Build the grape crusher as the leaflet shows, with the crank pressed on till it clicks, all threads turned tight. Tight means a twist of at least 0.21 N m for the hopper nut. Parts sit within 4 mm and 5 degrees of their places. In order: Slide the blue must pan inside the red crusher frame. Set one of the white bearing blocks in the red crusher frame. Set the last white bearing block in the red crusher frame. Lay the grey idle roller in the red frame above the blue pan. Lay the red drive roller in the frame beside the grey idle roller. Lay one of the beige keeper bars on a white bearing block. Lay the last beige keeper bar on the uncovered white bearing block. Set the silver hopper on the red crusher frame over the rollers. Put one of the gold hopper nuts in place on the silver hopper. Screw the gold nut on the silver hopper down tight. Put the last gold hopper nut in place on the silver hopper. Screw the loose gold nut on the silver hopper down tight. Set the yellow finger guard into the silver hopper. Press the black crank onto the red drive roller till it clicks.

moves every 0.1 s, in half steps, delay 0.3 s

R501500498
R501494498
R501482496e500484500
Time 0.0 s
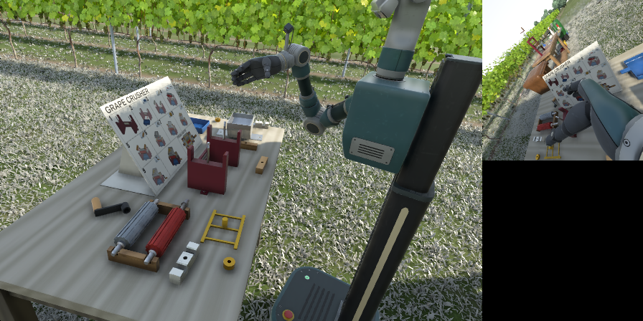C529 R513550484465527410409515540096t515488623i521606624m504606625r487607622l472604602e593604538

R499468496e502468499
R501454496e500456500
R501446498e495450503
R501448498e497452503
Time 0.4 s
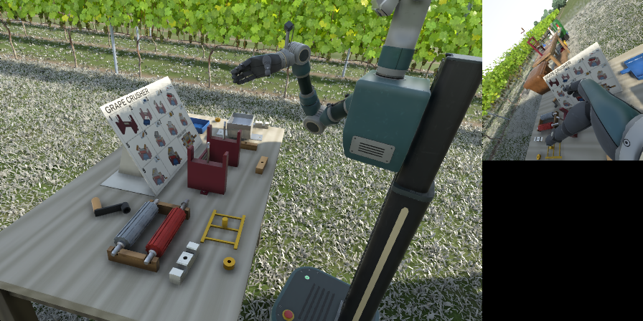C529 R513547484465527410409515540096t515488623i521606624m504606625r487607622l472604602e592601538

R499458498e502458499
R501460496e504460499
R501458496e502460499
R501458496e502460499
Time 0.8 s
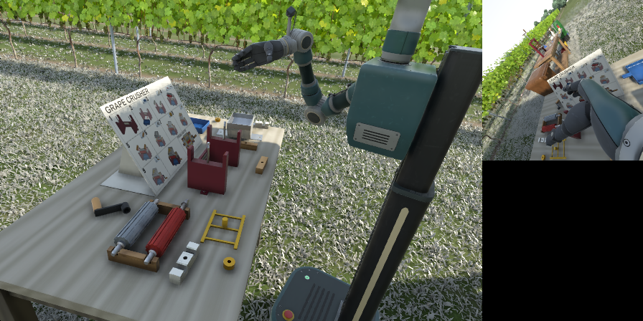C529 R513536484465527410409515540096t515488623i521606624m504606625r487607622l472604602e592591539

R501458496e502458499
R501462496e506462498
R501474498e512472497
hold
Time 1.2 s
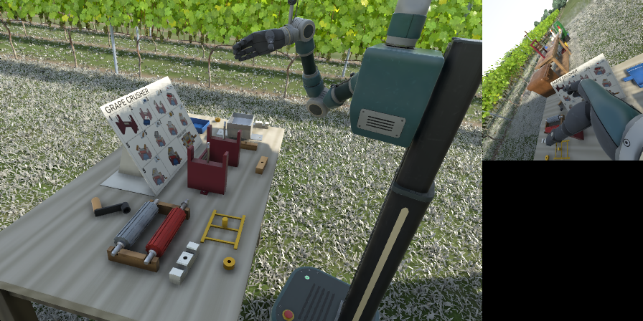C529 R513527484465527410409515540096t515488623i521606624m504606625r487607622l472604602e592582539

hold
hold
hold
hold
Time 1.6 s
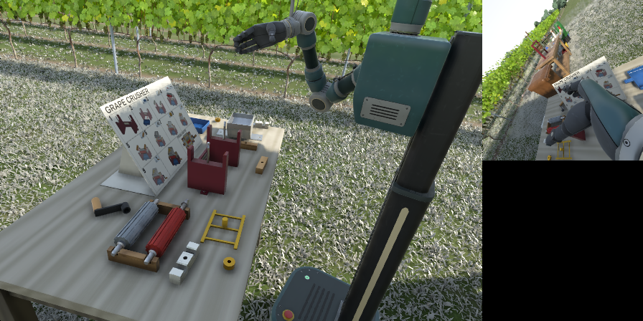C529 R513524484465527410409515540096t515488623i521606624m504606625r487607622l472604602e593578538

hold
R499502498502500501500
R498506501508498500500
R497514503515494500500
R498522507521490501500
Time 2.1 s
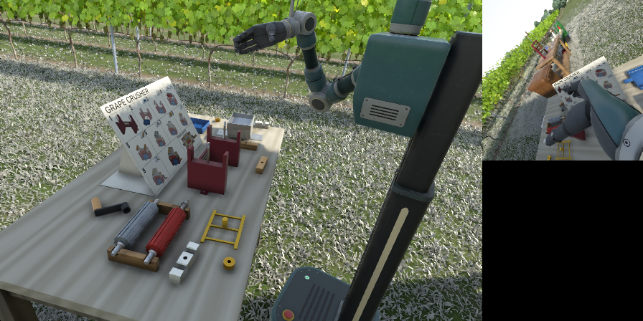C529 R513524484465527410409515540096t515488623i521606624m504606625r487607622l472604602e593578538

R497530511525488501500
R496536516532486502500e509492510
R497542519536482503500e509492510
R497546526540476504500
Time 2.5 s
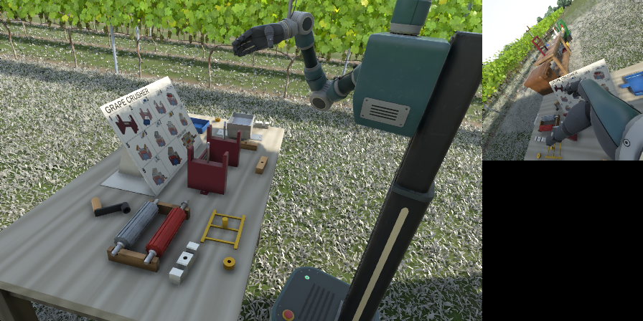C529 R512529487471540413407509536096t515488623i521606624m504606625r487607622l472604602e594576540

R500550531542472503500
R504552536543470505500
R507554542545468505500
R509552547543464507500
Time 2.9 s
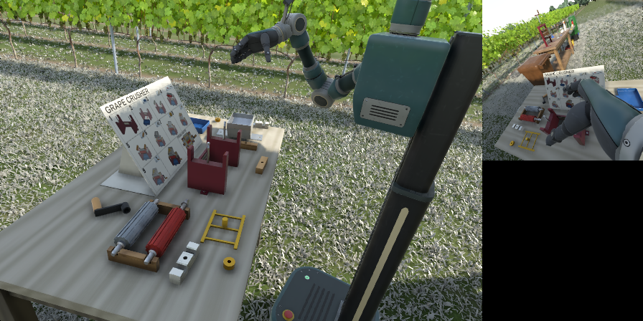C529 R512540493483562424402499521096t515488623i521606624m504606625r487607622l472604602e596574543

R512552551541462507500
R514550552539460506500e522478519
R517546554537460507500e522474521
R519542555535460507500e522478519
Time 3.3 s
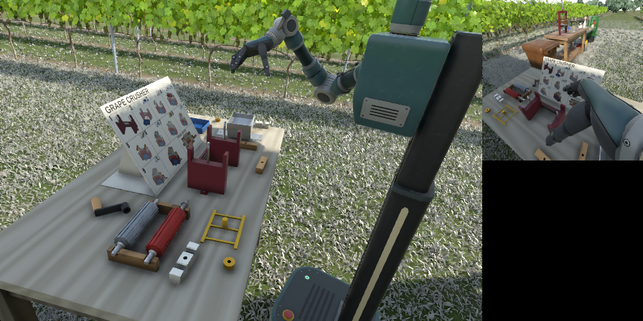C529 R514553504496583444401492494096t515488623i521606624m504606625r487607622l472604602e600571546

R520540553531460508500e519482516
R518534551527460509500e518482514
R517530549523464508500e516482512
R518524545519468507500e515484510
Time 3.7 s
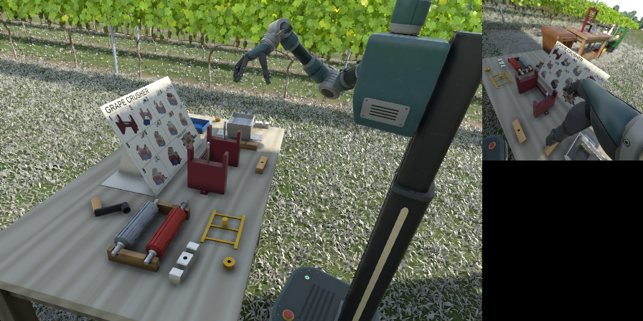C529 R518563517505594467407492463096t515488623i521606624m504606625r487607622l472604602e604566550

R517520539515470508500e515488508
R515516531512474507500e512490507
R513512525510480506500e510492506
R509508518507486504500e507492504
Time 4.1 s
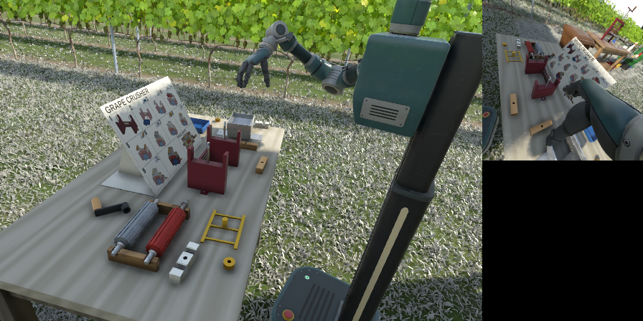C529 R521569528506598482420493441096t515488623i521606624m504606625r487607622l472604602e608562553

R505504511505490503500
R503502503
hold
hold
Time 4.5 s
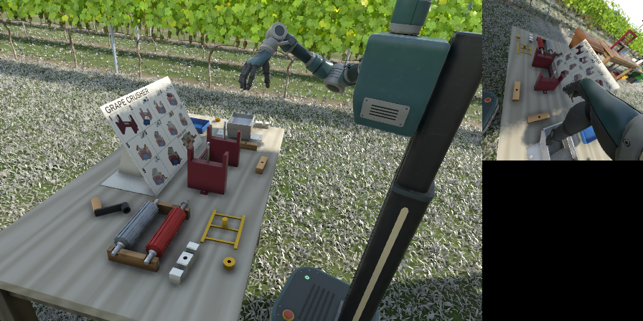C529 R523571533504599488428494431096t515488623i521606624m504606625r487607622l472604602e609561553

hold
hold
hold
R500498494
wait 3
R516514504t500502501i500498501m500497500r500497500l500498501
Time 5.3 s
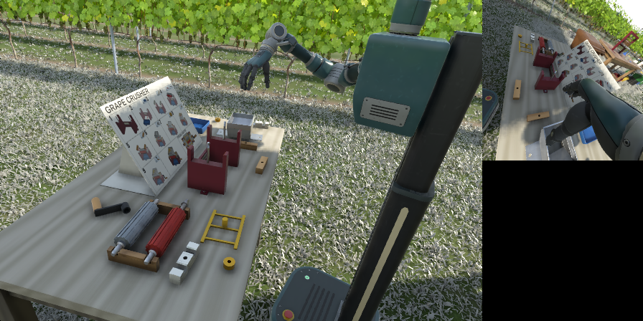C529 R523571533504599488428495431096t515488623i521606624m504606625r487607622l472604602e609561553

R530530511t500508501i500492501m500492500r500492500l500494503
R540542516t500511501i500489501m500488500r500488500l500492504
R538546517t500513500i500488500m500488500r500488500
R531542514t500508500i500493500m500494500r500494500l501495502
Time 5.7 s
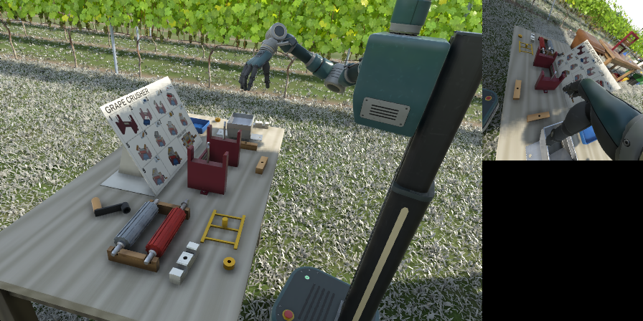C529 R525573534504599488428495431096t515489624i521604625m504604625r488605622l472603603e613562553

R524534512t500513501i500494501m500497500r500494500l501494503
R514520507502500499500t500503500i500498500m500498500r500498500l500494502
Rt500507500i500498500r500497500
Rt501522498i500489500m500494500r500498500
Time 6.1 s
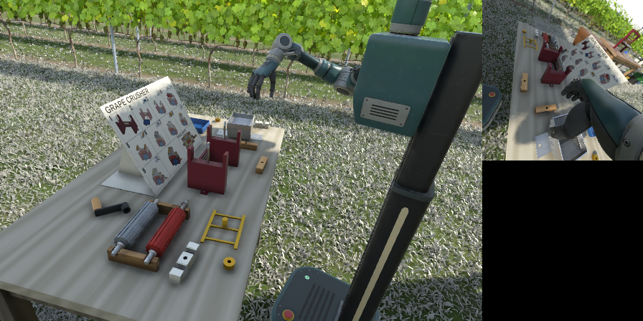C529 R532582538504599488428494431073t515504624i521590626m504592625r488592622l472595607e622564553

Rt500499500i500501500m500499500
Rt500491500i500502500m500498500
B502496505
B505489515
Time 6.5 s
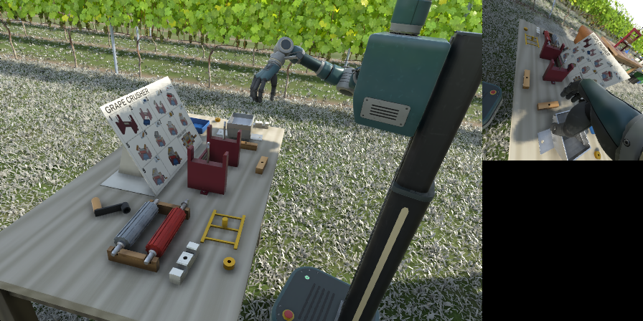C529 R533584539504599488428495431051t516520624i521583626m504588625r488588622l472589609e623564553

B508480526
B511473536
R502500500 B515467545
B518461553
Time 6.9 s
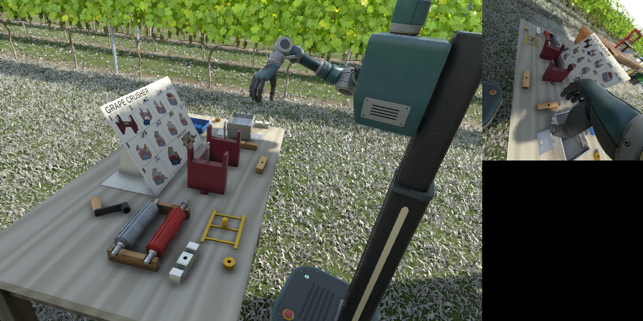C529 R531584539504599489430495429066t515507625i521587626m504587625r488588622l472589609e619564558

B520457559
B521454563
B522453565
B523452566
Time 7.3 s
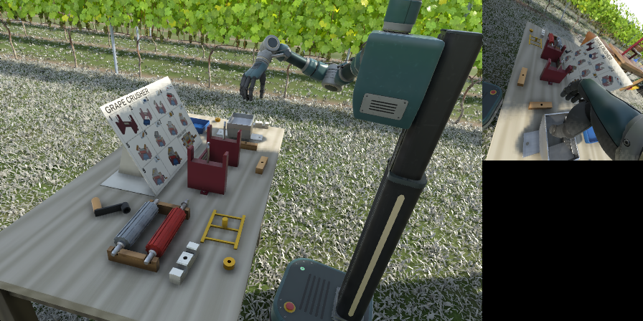C529 R519584543506599489440495420066t515506625i521587626m504587625r488588622l472589609e602564574

B523453565
B521455562
B519458557
B517462551
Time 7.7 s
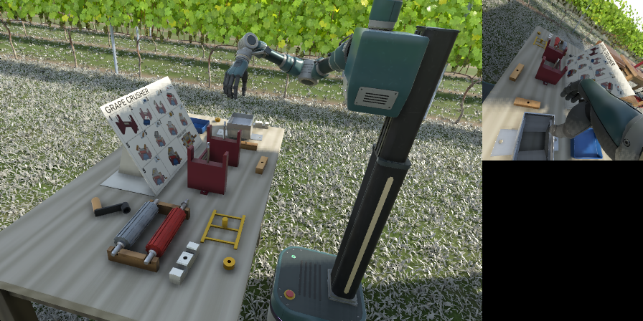C529 R501584545508599491457495410066t515506625i521587626m504587625r488588622l472589609e576564592

B515468544
B511475535
B508482525
B504490514
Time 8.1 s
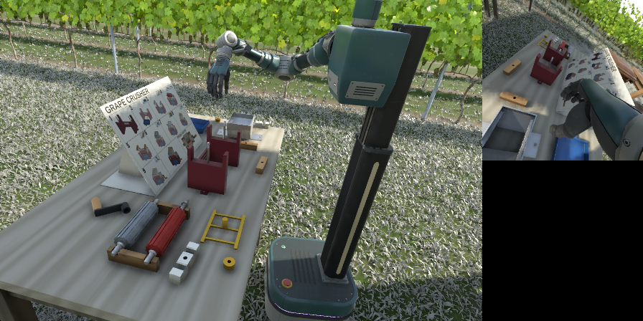C529 R486584545510599492472495404066t515506625i521587626m504587625r488588622l472589609e554564603

hold
hold
hold
hold
